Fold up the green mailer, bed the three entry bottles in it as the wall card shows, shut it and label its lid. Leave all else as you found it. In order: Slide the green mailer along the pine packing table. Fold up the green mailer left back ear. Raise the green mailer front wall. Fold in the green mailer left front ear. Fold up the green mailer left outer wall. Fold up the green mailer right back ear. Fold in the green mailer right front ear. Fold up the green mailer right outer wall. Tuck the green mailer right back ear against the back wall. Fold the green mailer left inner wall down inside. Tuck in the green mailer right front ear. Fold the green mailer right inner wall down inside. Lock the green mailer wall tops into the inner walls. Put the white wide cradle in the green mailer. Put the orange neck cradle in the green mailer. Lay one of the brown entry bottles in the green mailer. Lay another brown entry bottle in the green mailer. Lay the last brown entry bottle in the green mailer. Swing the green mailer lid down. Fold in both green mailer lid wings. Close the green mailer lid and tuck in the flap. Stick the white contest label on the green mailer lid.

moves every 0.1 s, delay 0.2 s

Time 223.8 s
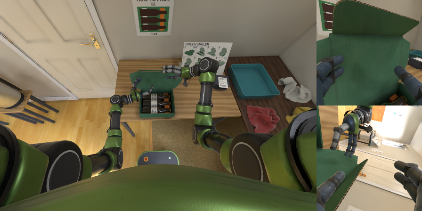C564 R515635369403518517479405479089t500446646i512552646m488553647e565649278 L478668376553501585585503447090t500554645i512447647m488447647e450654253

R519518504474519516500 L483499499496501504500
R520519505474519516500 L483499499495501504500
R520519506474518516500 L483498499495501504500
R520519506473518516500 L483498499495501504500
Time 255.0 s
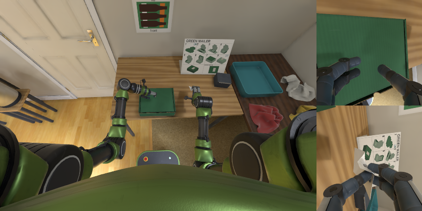C564 R562674369506533594501406533000t500496642i512506646m488505645e562654237 L490684361544588519590459485029t500524645i512477646m488477646e452651267

R434498486498496501500 L493497513492498492500
R434498485498496501500 L493497513491498492500
R434498484498496501500 L494497512491498491500
R434498484499496501500 L493497513491498491500
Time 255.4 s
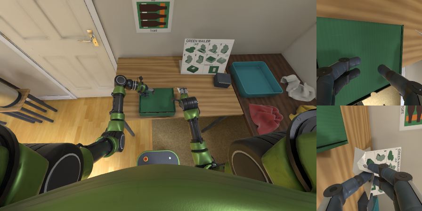C564 R540673364503536593500407536000t500496642i512506646m488504645e565654237 L487683365552585512586449491029t500524645i512477646m488477646e451649274

R434498483499496501500 L493497512492498491500
R435498482499496501500t500520488i500477485 L493497512492498492500
R439498482t500519489i500483489m500478487 L493497511492498493500
R457499487 L496498507494499495500
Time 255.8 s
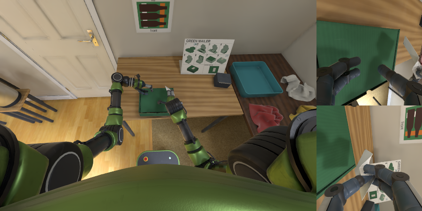C564 R514672358499537593499407537000t500499641i512499643m488504645e565654241 L484681370561579504579439499029t500524645i512477646m488477646e449646281

R477500492 L498499503
hold
hold
hold
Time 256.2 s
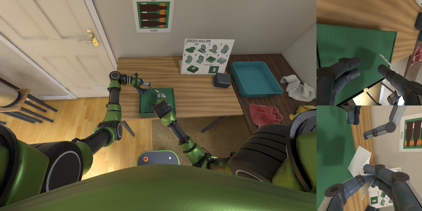C564 R506671355498537593499407537000t500499642i512499643m488504645e564655244 L484681371564577501577436503029t500524645i512477646m488477646e448644284

R502501500500499500500
hold
Ri500483490m500478486
hold
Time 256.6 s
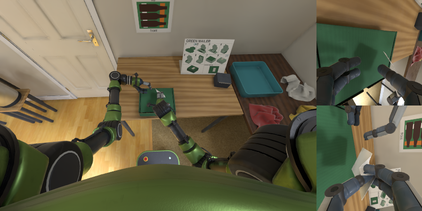C564 R506671355497537593499407537000t500499642i512499643m488504645e564655244 L483681371564577502577436502029t500524645i512477646m488477646e447645284

R502506501498500500500
R502516504496500500500
R502524507495500500500
R501527508496500500500
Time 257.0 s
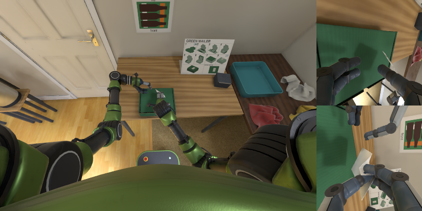C564 R506674356497540592499408540000t500498642i512499643m488504645e563655245 L483681371564577502577436502029t500524645i512477646m488477646e447645284

R501526504497500500500i500484490m500477485
R502525496497500500500
R502524490496500500500
R503523486496500500500
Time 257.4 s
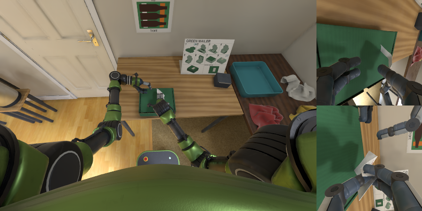C564 R506682357497543590499410543000t500498642i512498643m488502644e563655246 L483681371564577502577436502029t500524645i512477646m488477646e448645284

R502523485495500500500
R502524485494500500500
R502520488
R502513492
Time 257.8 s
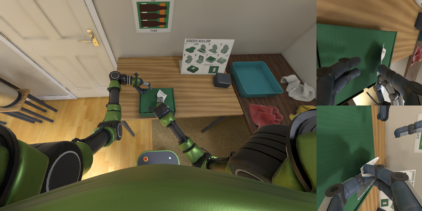C564 R506690352498549587499413549000t500498642i512498643m488502644e564655244 L483681371564577502577436502029t500524645i512477646m488477646e447645284

hold
R501502499499499501500
hold
hold
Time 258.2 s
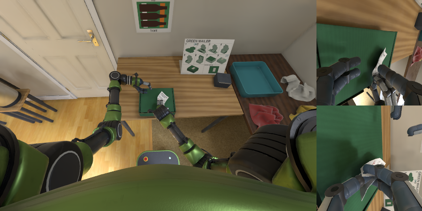C564 R506692351497550587499413550000t500498642i512498643m488502644e565655243 L483681371564577502577436502029t500524645i512477646m488477646e447644284

R502501500500500500500
R502500500500499500500
R504497500500490500500
R505495500500479500500
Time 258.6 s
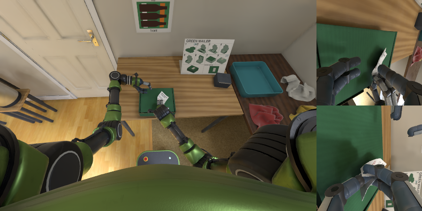C564 R506692351497550586498414550000t500498642i512498643m488502644e565655243 L483681371564577502577436502029t500524645i512477646m488477646e447645284

R507495501500471500500
R508499502500468500500
R508503504501467500500t500520488i500485492m500478486
R507507504501468500500
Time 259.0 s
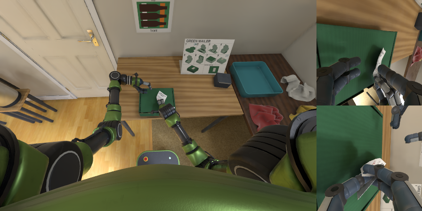C564 R507691352474550582485414548000t500498642i512498643m488502644e566654240 L483681371564577502577436502029t500524645i512477646m488477646e447645284

R505507503500477500500
hold
hold
hold
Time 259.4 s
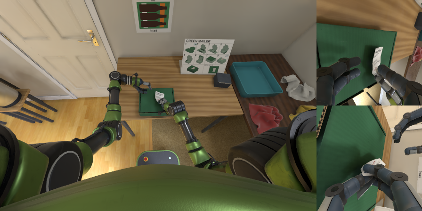C564 R507691353451550572472413541000t500499642i512498643m488503644e565654240 L483681372564577502577436502029t500524645i512477646m488477646e447645285

hold
R502504501i500485491m500477485 L518502500
L535503501
L548504501
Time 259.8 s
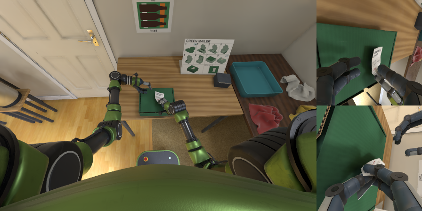C564 R508691353451550571471414541000t500499642i512498643m488503644e565654240 L484681372564577502577436502029t500524645i512477646m488477646e448644285

L551505501
L546509500
L540514500
L530520499
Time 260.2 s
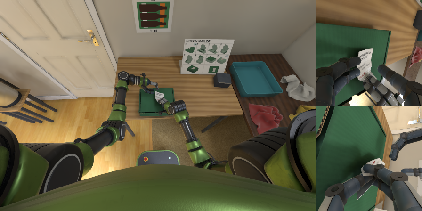C564 R507691353451550571471414541000t500499642i512498643m488503644e565654240 L501683372564577501577436502029t500524645i512477646m488477646e453644285

L521524499
L513526499
L508525499
L504522500
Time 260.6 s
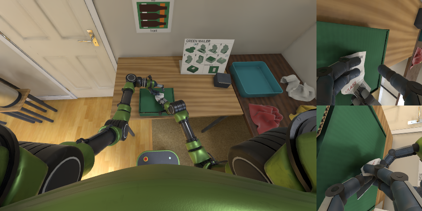C564 R507691353451550571471414541000t500499642i512498643m488503644e565654240 L508689372564577501577436502029t500524645i512477646m488477646e456644286

Rm500476484 L502521499
L503519498i500494503m500495502
Li500490503m500491503
Li500487504m500488504
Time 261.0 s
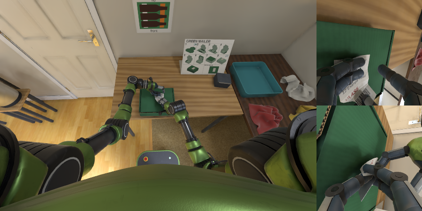C563 R508692354451551571471414541000t500498643i512498643m488503644e565655241 L508693373563577502577437502020t500524645i512486643m488486644e456643288

L505514498i500484505m500485504
Li500482505m500483505
Li500480505m500482505
Rt500521487i500486492m500474483 Li500479505m500480505
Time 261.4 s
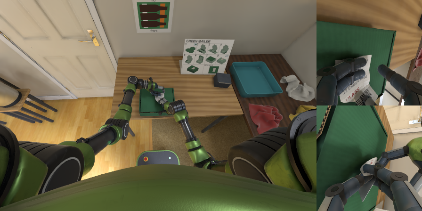C563 R508692354452551571470414541000t500498643i512498643m488504645e565655241 L508693373563578503578437502020t500524645i512486644m488486644e456643288

Li500478505m500479504
R501498502t500511494i500493496m500486492 Li500477505m500479504
R499493505t500499500i500499500m500499500 Li500477505m500478504
R498490506t500498500i500501500m500501500 Li500476505m500478504
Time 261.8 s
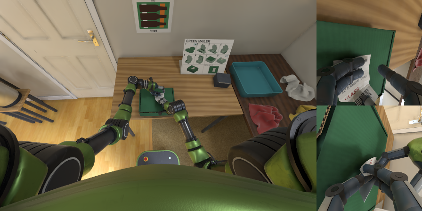C563 R507692354452551571470414541000t500498643i512498643m488505645e565655242 L508693373563578503578437502024t500524645i512482646m488482646e456643288

R498492505t500497500i500503500m500501499 Li500477504m500478503
Rt500496501i500504500m500501499 Li500478503m500479502
Rt500489502i500512501m500506499
Rt500476503i500524502m500517500 Li500477503m500478502
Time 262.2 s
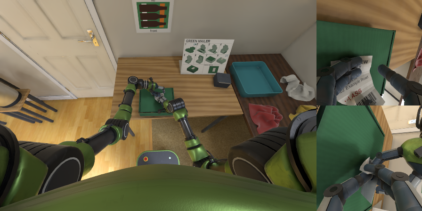C563 R506689355452551571470414542000t500497642i512500643m488509646e564655243 L508693373563578503577437502027t500524645i512480647m488479647e456643287

R502500498500499502500t500462503i500533502m500528499 Li500476503
Rt500456504i500545503m500521501
Rt500466499i500530500m500510500 Li500476503
Rt500474499i500507501m500501501 Li500476503m500478502
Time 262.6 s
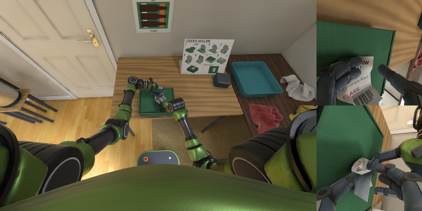C563 R506688356450549572472413540048t500469644i512535645m488533646e564655243 L509693373564577503577436502028t500524645i512478646m488478646e456643288

R503507497t500477499i500495501 Li500476503m500478503
Rt500480500i500492502
Ri500495501 Li500475503
Rt500483501
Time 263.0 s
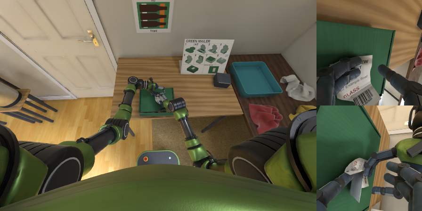C563 R506688356450549572472413540055t500462643i512535646m488533647e564655243 L509693373564577503577436502028t500524645i512478646m488478646e456643288

Rt500484501 Lm500478503
R501508493t500486501
R499508489t500488501 Li500475503
R498508485t500489501
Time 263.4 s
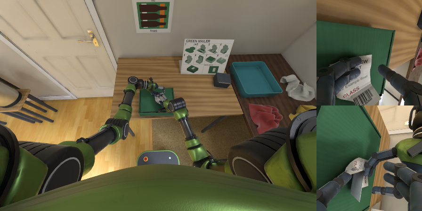C563 R506688355450549572472413540056t500460645i512533647m488533647e564655243 L509693373564577502577436502029t500524645i512478646m488477646e456643288

R497507482t500490501
R497506479t500490501 Li500474503
R497505477t500491500
R499505479t500491500
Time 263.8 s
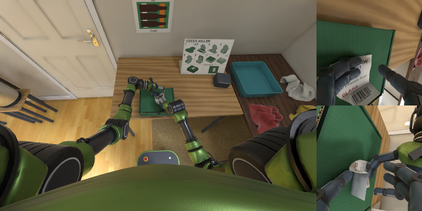C564 R505688352451548573472412539054t500461647i512533647m488533647e565654239 L508693372564577502577436502029t500524645i512478646m488477646e456643287

Rt500496499
R501503496t500498500 Lm500478503
Rt500500499
Rt500501500 Li500474502
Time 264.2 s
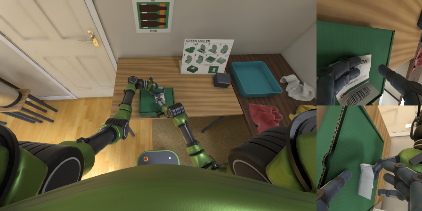C563 R504689347450550571472413541056t500460646i512533647m488533647e567654237 L509693373564577503577436502029t500524645i512477647m488477646e456643289

Rt500501500
R502500491500501500500t500502500 L501508497
R503496476500503500500t500503500 L501499497
R503497463500506500500t500504500 L501495492m500479503
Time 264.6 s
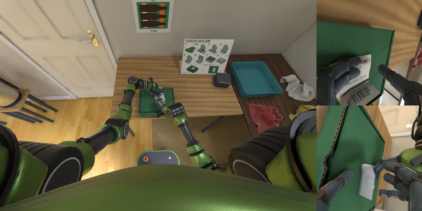C563 R504689347451550571472413541055t500461646i512533647m488533647e567654237 L509693373564577502577436502030t500524645i512477647m488476646e456643288

R503501457500507500500t500504500 L501496485i500477502
R503512463500508500500 L501498478i500483502m500487502
R503523476500507500500 L502501474i500489501m500493501
R503529491500506501500 L502505477i500494501m500498500
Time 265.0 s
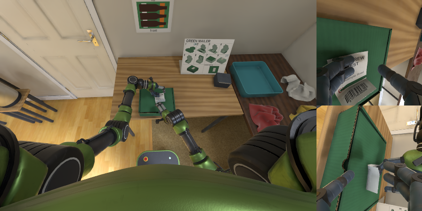C564 R505689332457550575475414544050t500465646i512533647m488533647e575652227 L509690368564577502577436502044t500524645i512462649m488462650e456645283

R502530502500504501500 L502511485i500499500m500502499
R502524508 L502516492i500502500m500506499
R501518511500501500500 L502520496i500503500m500507499
R502511510 L503519496i500502500m500506499
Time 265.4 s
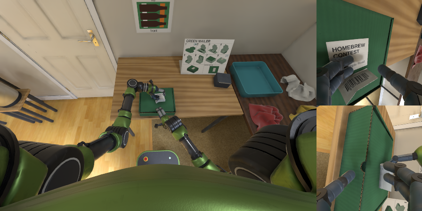C564 R505697332460550577478413545050t500466646i512533647m488533647e576651226 L509691365564577503577436502040t500524645i512467648m488467648e455648278

Li500500501m500504500
Li500496502
hold
hold
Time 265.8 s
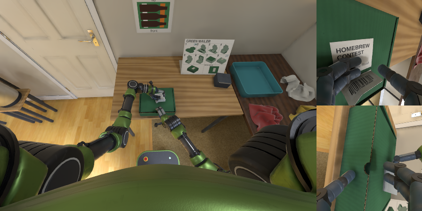C564 R505700335461550577478413545050t500466646i512533647m488533647e575652228 L509694365563577503577437502027t500524645i512480646m488480646e456647278

L504509497499500499500i500491503
Li500490503m500494502
Li500489503m500493502
hold
Li500488503m500492502
R503502501
Li500487504m500491502
Li500487504m500491502
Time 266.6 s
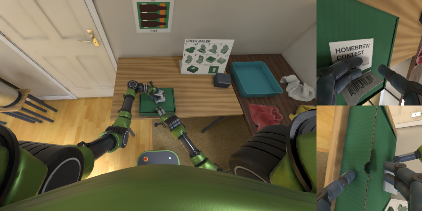C563 R505700335461550577478413545050t500466646i512533647m488533647e575652228 L509694365563577503577437502027t500524645i512480646m488480646e456648278

R502502501 Li500486504m500490502
hold
Li500485504m500490503
Lm500489503
L503509496i500485504
L504508492i500484503
L505506487i500484503m500489502
L505507481
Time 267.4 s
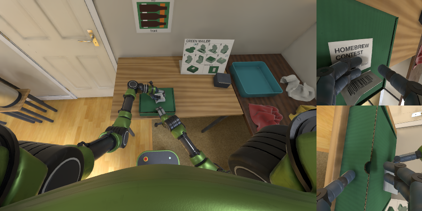C563 R505700335461550577478413545050t500466646i512533647m488533647e575652228 L509693365563577503577436502028t500524645i512479647m488478647e456648278

L504507477
Rt500500499 L503508476m500490502
L503508476
L503509474
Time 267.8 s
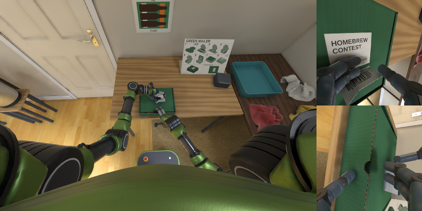C564 R505700335461550577478413545050t500466646i512533647m488533647e575652228 L510693360564577504577436502030t500524645i512477647m488476647e455650272

L503510474
Rt500502501 L503510476m500492501
Rt500503501
Li500488501
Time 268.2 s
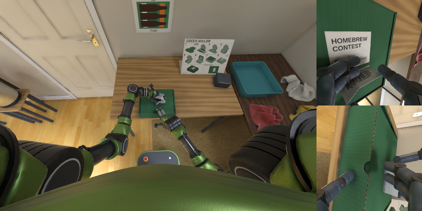C564 R505700332461552576478415547052t500464644i512533647m488533647e575652227 L510693356564577506577436500031t500524645i512475648m488476647e455651268

Rt500504501 Lm500493501
Rt500505502 Li500489501
hold
Li500490501
Rt500505501 Lm500494501
Rt500506501 L501509487i500491501
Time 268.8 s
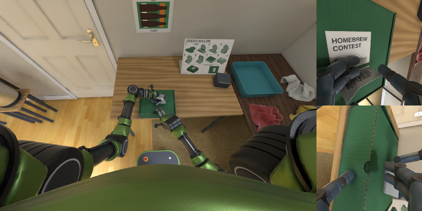C564 R505700332461553575478415548051t500464646i512533647m488533647e575652227 L510693356564577506577436499031t500524645i512475647m488476647e455651268

L501507492
L502505498i500492501
Rt500506500 L502502503
L503499508m500495501
L505495512i500494502m500496501
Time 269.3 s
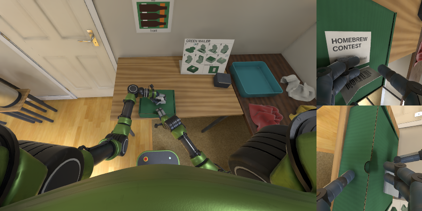C563 R505700333461553576478415548051t500465646i512533647m488533647e575652228 L511693358564577504577436500032t500524645i512474647m488475647e455650271

Rt500507500 L509490514i500496502m500498501
Rt500506499 L513486513i500499501m500501500
L513486509i500505499m500504499
Li500507498m500505498
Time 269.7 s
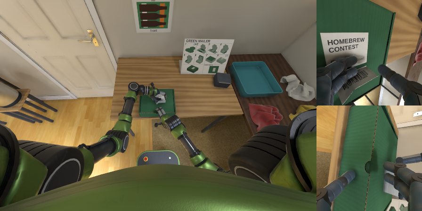C564 R505700334461551576478414546049t500466646i512533647m488533647e574652228 L513690361564577502577436502036t500524645i512469648m488471648e456649275

Li500506498m500504499
Li500504499
L501500500
Lm500501500
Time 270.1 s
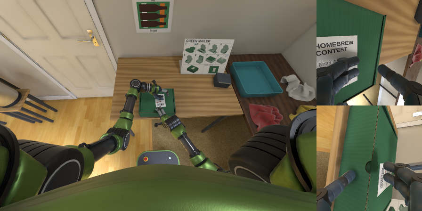C564 R505700334461551577478414546049t500466646i512533647m488533647e575652228 L515687362564577502577436503030t500524645i512476646m488476647e457648276

R501501502 L500502499
R501506502t500504499 L497506494
R502512501 L493511489
R502516500 L492514486
R502517500t500501500 L493515486
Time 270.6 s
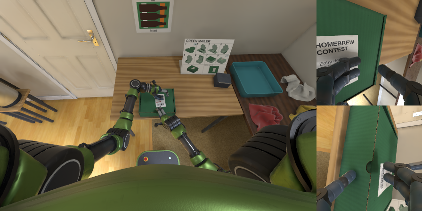C564 R505702334461551577478414545046t500470645i512533647m488533647e575652228 L513689360564577502577436503029t500524645i512477646m488477647e456649275

R501513500t500499500 L496513488
L498511488
Rt500498501 L500509484
R502503500t500497501 L503506482
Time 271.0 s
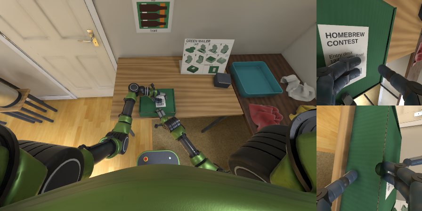C564 R505705334461550577478413545047t500469645i512534647m488534647e575652228 L511693356564577502577436503029t500524645i512477646m488477647e455650270

L509504485
Rt500498500i500499500 L515503491
L517503502i500497501
L516503511m500498501
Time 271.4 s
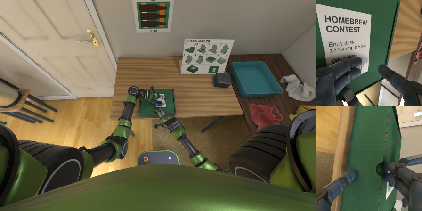C564 R505705334461550578478413544050t500466646i512534647m488534647e575652228 L514694352564577502577436502028t500524645i512479646m488479646e455652266

L510502522
Ri500498500m500498500 L505502529i500496501m500497501
L500502534
L498503535i500495502m500496501
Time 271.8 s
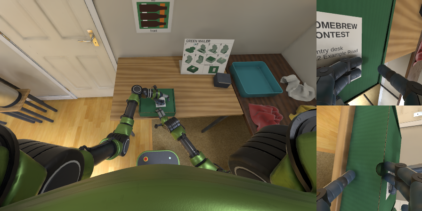C564 R505705334461549578478413544051t500466645i512534647m488534647e575652228 L517694359564577502577436503027t500524645i512479646m488479646e457650273

L494503531
L490503526i500494502m500495501
L482503516i500493502
L476503507i500492502m500494501
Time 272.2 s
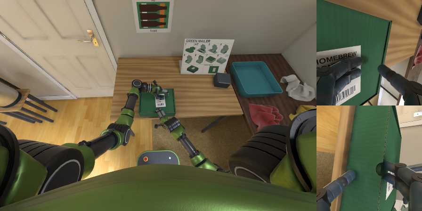C564 R505705334461549578478413544051t500466645i512534647m488534647e575652228 L514693369564577502577436503027t500524645i512480646m488479646e457645283

Ri500497499m500497499 L473503498i500491502
L475503491i500491502m500493502
Rm500497500 L485503481i500490502m500493502
L494503472i500490502m500493502
